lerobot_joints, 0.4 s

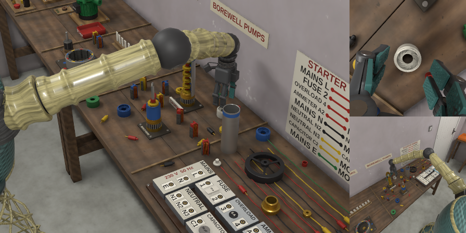R joints 109 29 40 68 -56 -63 -83, 930 -317 80, -1 0 -100, 97 26 -1, 66. Torso joints 638. Base. Camera -386 -1409 1248, 56 58 -59, 72 -70 -1
{"j1.pos": 109.3, "j2.pos": 29.3, "j3.pos": 40.5, "j4.pos": 67.9, "j5.pos": -55.6, "j6.pos": -63.3, "j7.pos": -82.7, "grip.pos": 59, "t1.pos": 638.2, "forward.pos": 0.0, "left.pos": 0.0, "turn_left.pos": 0.0}

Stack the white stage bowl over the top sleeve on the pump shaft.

{"j1.pos": 108.7, "j2.pos": 29.1, "j3.pos": 39.9, "j4.pos": 67.8, "j5.pos": -55.7, "j6.pos": -61.9, "j7.pos": -82.6, "grip.pos": 59, "t1.pos": 637.6, "forward.pos": 0.1, "left.pos": 0.0, "turn_left.pos": 0.0}
